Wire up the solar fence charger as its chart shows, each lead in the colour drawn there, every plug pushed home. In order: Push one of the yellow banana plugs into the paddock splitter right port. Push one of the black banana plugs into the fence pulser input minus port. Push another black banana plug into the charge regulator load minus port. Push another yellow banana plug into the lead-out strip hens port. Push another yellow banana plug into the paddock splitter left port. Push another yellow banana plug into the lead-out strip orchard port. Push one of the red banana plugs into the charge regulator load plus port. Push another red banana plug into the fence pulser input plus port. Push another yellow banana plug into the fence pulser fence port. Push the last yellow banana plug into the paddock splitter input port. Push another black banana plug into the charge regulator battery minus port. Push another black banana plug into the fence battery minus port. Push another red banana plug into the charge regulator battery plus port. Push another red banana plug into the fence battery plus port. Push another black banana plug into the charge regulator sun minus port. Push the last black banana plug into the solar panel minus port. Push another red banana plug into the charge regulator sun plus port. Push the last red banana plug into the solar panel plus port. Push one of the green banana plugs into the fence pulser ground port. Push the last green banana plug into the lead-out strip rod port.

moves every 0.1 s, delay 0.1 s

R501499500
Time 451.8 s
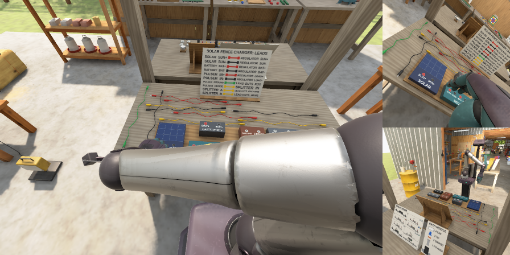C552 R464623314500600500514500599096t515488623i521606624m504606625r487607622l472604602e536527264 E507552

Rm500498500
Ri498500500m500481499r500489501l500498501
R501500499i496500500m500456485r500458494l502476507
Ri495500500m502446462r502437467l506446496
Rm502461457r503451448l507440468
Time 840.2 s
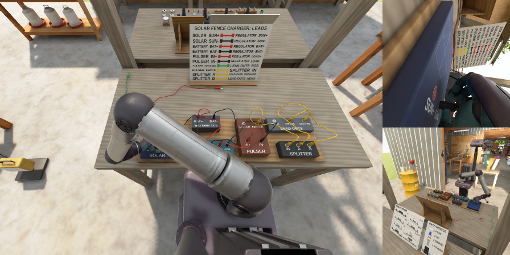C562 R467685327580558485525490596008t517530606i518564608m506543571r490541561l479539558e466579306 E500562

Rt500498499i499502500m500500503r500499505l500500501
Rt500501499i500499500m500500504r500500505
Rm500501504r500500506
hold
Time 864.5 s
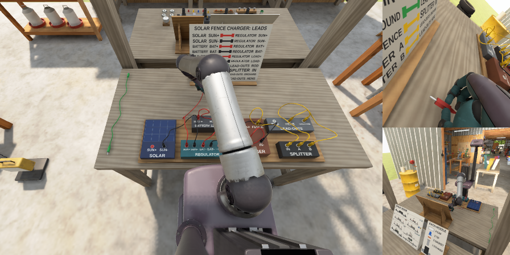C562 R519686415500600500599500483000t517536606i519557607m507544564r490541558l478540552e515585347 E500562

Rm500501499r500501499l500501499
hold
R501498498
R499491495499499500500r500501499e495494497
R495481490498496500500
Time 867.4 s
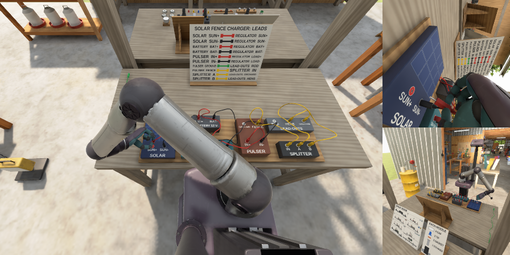C562 R456673326578561486517502599000t517536606i519557607m507545563r490543556l478541551e472571309 E500562

hold
hold
hold
R503506501
R505513502
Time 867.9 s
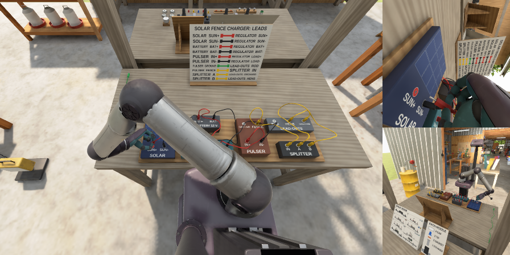C562 R456673326577562486517502599000t517536606i519557607m507545563r490543556l478541551e472571309 E500562

R505517502
R504517501
R503514500
R502510500
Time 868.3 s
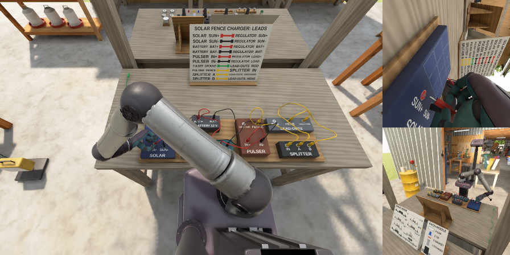C562 R458679327578562486517502599000t517536606i519557607m507545563r490543556l478541551e470575311 E500562

R502506500
R501504499
hold
hold
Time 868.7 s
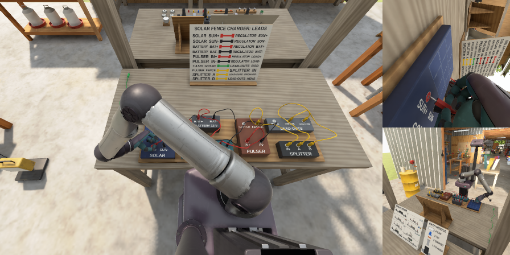C562 R458681327577562486517502599000t517536606i518557607m507545563r490543556l478541551e470577311 E500562

R500501499
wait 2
R499501498
R497500497
R496500496
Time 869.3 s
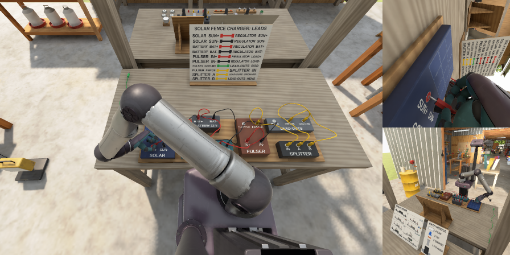C562 R458681327577562486517501599000t517536606i518557607m507545563r490543556l478541551e469577311 E500562

R495500496
R496501496
R495500497
R494500498t504521486i505479483
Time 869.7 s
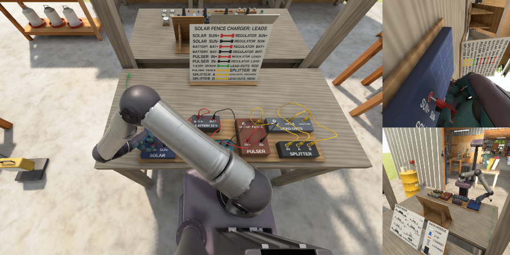C562 R456681326577562486517502599000t517536606i518557607m507545563r490543556l478541551e469577310 E500562

R492501500
R491501501
R490502502
R490502502
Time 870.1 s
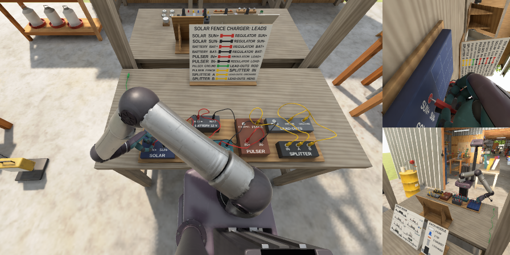C562 R454681327578561486517501598000t517536606i518557608m507545563r490543556l478541551e467579310 E500562

R490503502
hold
hold
Rt506525482i506476482
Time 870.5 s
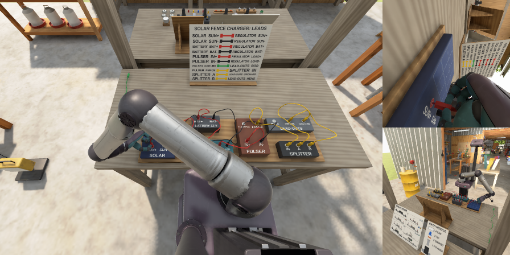C562 R452682328578561485517501599000t516536606i518558608m507545563r490543556l478541551e467581310 E500562

hold
hold
Ri506475481
R497500498
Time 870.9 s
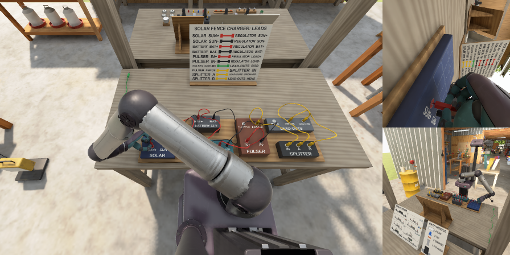C562 R452682328578561486517501599000t515536607i518558609m507545563r490543556l478541551e467581310 E500562

R495501498
hold
R498503498t506525481i506474480
R500505497
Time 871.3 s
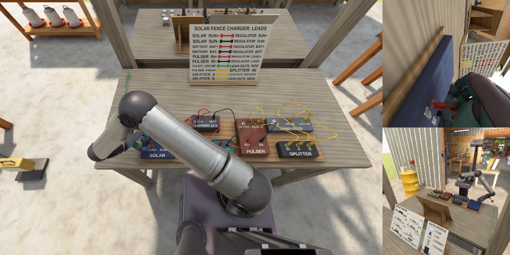C562 R451682328578561486517501599000t515537607i518558610m507545563r490543556l478541551e466581310 E500562

R501507497
R501508496
R500508496
R500508496
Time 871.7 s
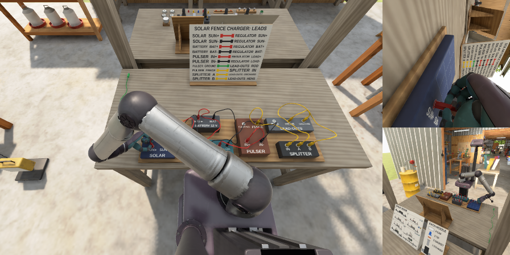C562 R451683328578561486517501599000t515537607i518558609m507545563r490543556l478541551e466582310 E500562

R500507496
R500507496
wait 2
R500505496t506522485i506475482m500500501r499500500
R501504496t504511493i503487491m500499505r500499502l501499503
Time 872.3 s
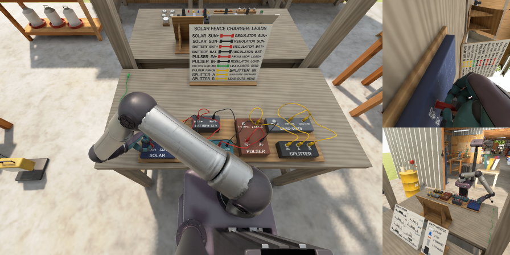C562 R451684328578562486517500598000t515537606i518559610m507545563r490542556l478541551e466582310 E500562

R501502496t503497500i500502497m500498508r500498505l501498507
R502501496t502490501i499508498m500500506r500498509l500499505
R502499497t502488502i498508499m500500506l500499502
R502497498t501492501i499507500r500500506l500500502
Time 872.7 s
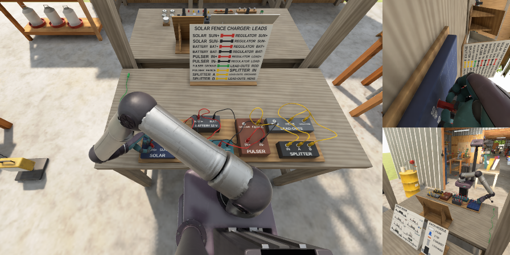C562 R452684327577562486517502599011t517529607i517566608m507544571r490540564l478540557e467582310 E500562

R502497499i500502500r500500504
Rt500500499
Ri500499500r500501502l501500501
Ri500499500r500501501
Rr500501500
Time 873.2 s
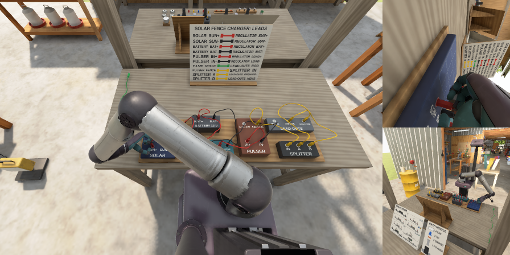C562 R452683327578562486517502599014t517526606i517567608m507544574r490541567l479540559e467581310 E500562

hold
hold
Rr500500499
R502500500
Rm499500501
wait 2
R496495500
R490488501t500501500
R487476501r500500499e500491493
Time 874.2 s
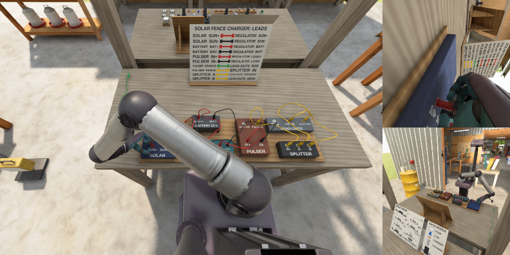C562 R451683327578561486517502599014t517526606i517567608m506543574r490540567l479540559e467581310 E500562

R488464501501499501500e503481491
R492448499505493503500i500499500e511463485
R493436498509486506500e519449480
R483435498513478511500e520446473
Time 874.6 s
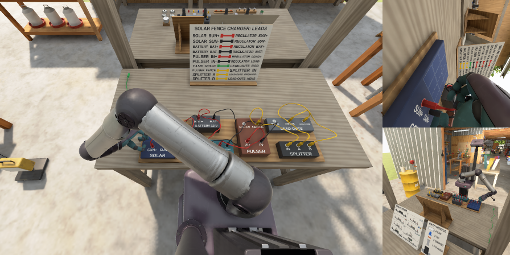C562 R447670328577563491513499599013t517527606i517567608m506543574r490540566l479540559e470570305 E500562

R470443500516472514500
R459460502516468517500
R454475504514466519500
R455487505509464520500
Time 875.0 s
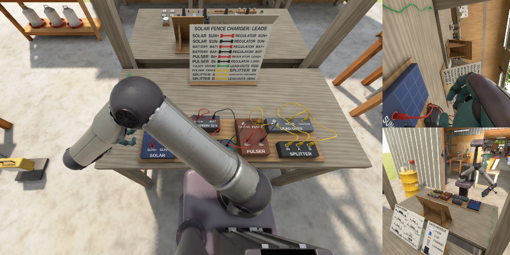C562 R436653330563574526482481597013t517527606i517567608m506543574r490540566l479540559e476556297 E500562

R457493505505462520500
R460496506500461519500
R462499506495460518500
R462501507490460515500
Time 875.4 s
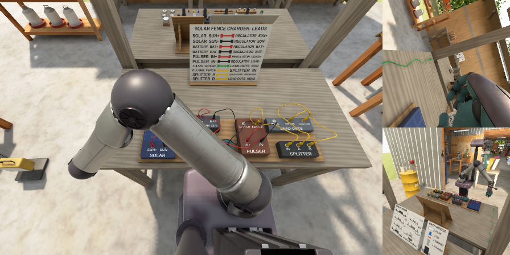C562 R419650333527582550449468580013t517527606i517567608m506543574r490540566l479540559e483549296 E500562

R463505508486460511500
R462509509483461507500
R462515510481462503500
R464523511480463498500
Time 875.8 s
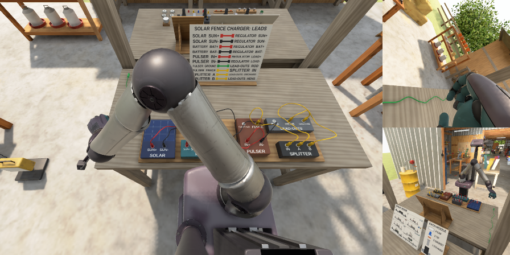C562 R404653336495591541421471554013t517527606i517567608m506543574r490540566l479540559e490547304 E500562

R467531512479465494500
R473539511481469492500
R478544508483473492500
R485549504486476492500
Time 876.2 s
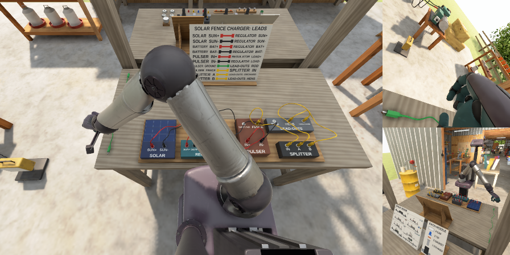C562 R393664338491598516404487525013t517527606i517567608m506543574r490540566l479540559e483555306 E500562

R492551503488479492500
R498544502492485493500
R500532501495490495500
R501517500
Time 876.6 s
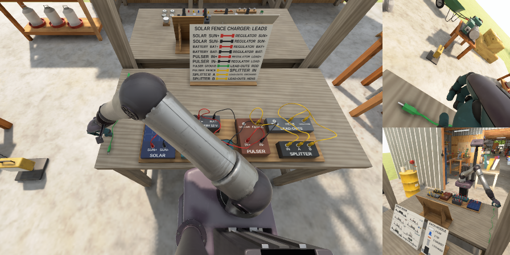C562 R391681339498600502400498503013t517527606i517567608m506543574r490540566l479540559e473568308 E500562

R501507499499498499500
hold
hold
hold
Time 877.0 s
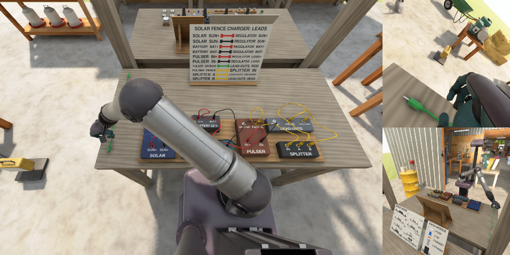C562 R390684339500600500400500500013t517527606i517567608m506543574r490540566l479540559e472570309 E500562

R501502495
R502506489500501500500
R503514480500502500500
R503522475500502500500
R504529477500502500500e495515506
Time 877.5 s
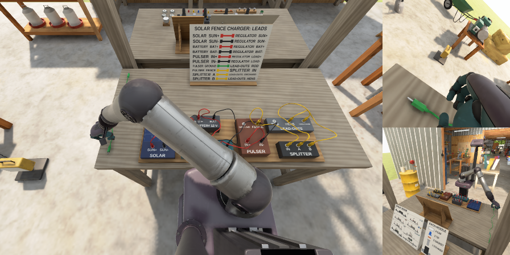C562 R391687335500600500400500501013t517527606i517567608m506543574r490540566l479540559e472571309 E500562

R503532483
R502527490
R501519495
R501509499
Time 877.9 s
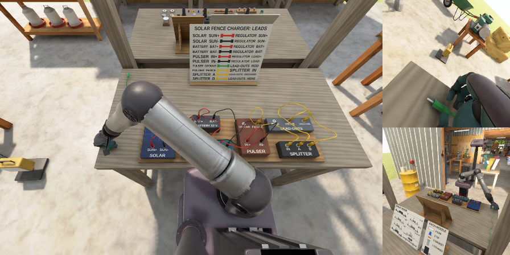C562 R391697330500600500400500503013t517527606i517567608m506543574r490540566l479540559e471577313 E500562

hold
hold
hold
Rt500504500i500496500
hold
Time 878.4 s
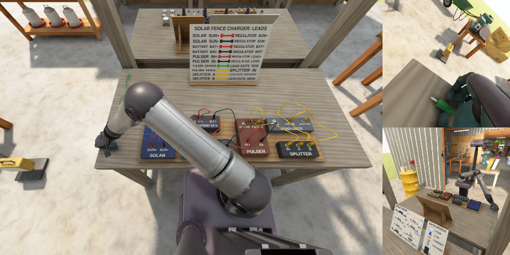C562 R391698330500600500400500503012t517528606i517566607m506543574r490540566l479540559e471577313 E500562

Ri500496501
Rt500503501i500496501
Ri500496501
Rt500498500i501495500
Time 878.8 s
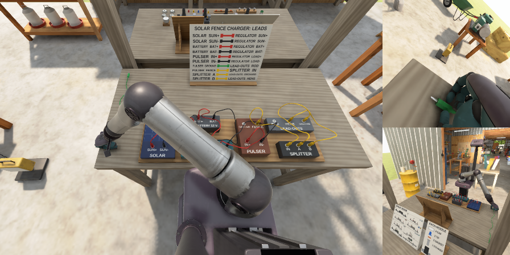C562 R391698330500600500400500503006t517532607i518562608m506543574r490540566l479540559e471577313 E500562

Rt500496500i501495500
Ri500495500
Ri500496500
Ri500496500
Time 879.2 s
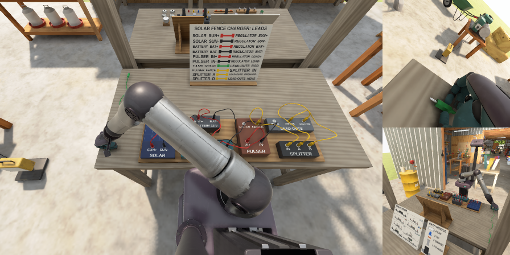C562 R391698330500600500400500503006t517529606i519557607m506543574r490540566l479540559e471577313 E500562

Ri500496500
Rt501505498i501497498
Rt502515494i503489493m500500497r500500498l500500498
Rt502523487i504482486r500500497
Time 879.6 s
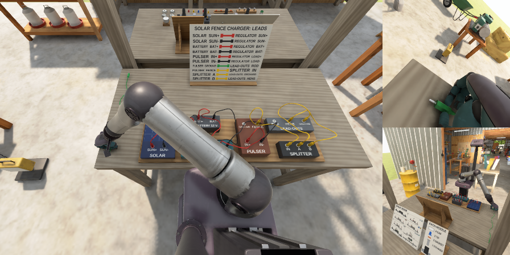C562 R391698330500600500400500503004t518531606i519555607m506543574r490540566l479540559e471577313 E500562

R502497498t502523487i505480485m500500497r500500497l500500497
R501492498t502523486i505477484m500500497r500500497
R501482499m500500497r500500497l501501498
R501472499i506476481m500500497r500500497l501501498
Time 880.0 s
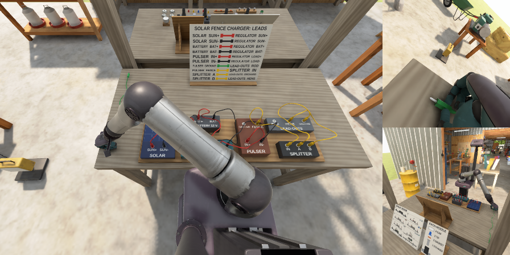C562 R391697330500600500400500503000t517534606i519555608m506543570r490540562l479540556e471576312 E500562

R501469499m500500497r500500497l500501498
R501472499
R501481499i506476479m500500497r500501497l500500498
R501489499
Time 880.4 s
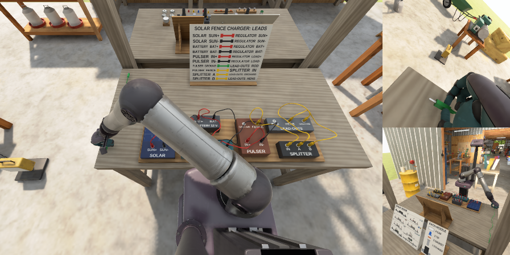C562 R391688330500600500400500503000t517535606i519555609m506544566r490540559l479541553e472569308 E500562

R501495499t503521485m500501497l500501498
Rr499501499
hold
hold
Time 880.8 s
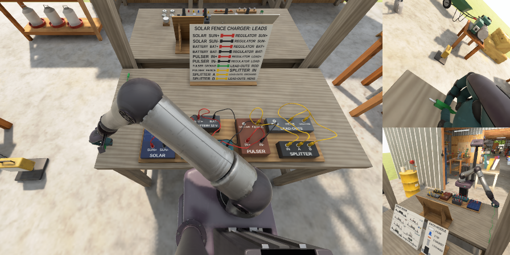C562 R391686330500600500400500503000t518535606i519555609m506544563r490542556l478542551e472568307 E500562

R507493503502501499500t503521486r500502499
R514486509505501499500
R527474518510502498500
R539465527515502497500
R549461534520503495500
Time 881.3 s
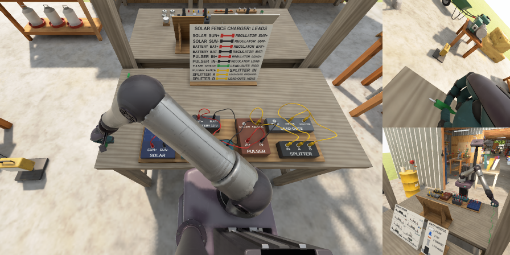C562 R397681334502600507400501504000t518535606i519555609m506544563r490543556l478542551e477560305 E500562

R554461538523502493500
R558464540527501492500
R560467541529499492500
R562471542531497492500
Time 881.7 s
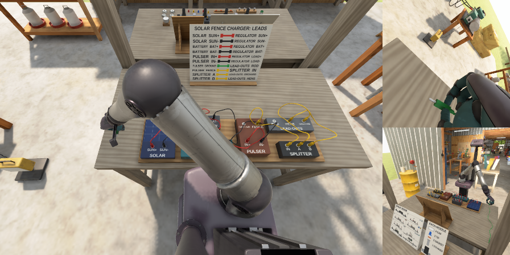C562 R415668348509594534401507507000t518535606i519555609m506544563r490543556l478542551e487547299 E500562

R563474544531495492500e540479514
R565477543530494494500e547484525
R567479542527493497500e552488530
R569481539522493500500e558491531
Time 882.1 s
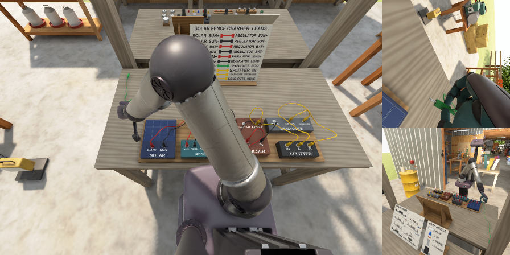C562 R436659364514575564401513506000t518535606i519555609m506544563r490543556l478542551e502541306 E500562

R571482535517493503500e563493528
R574484531513494506500
R577486527509494507500
R579489523506495507500
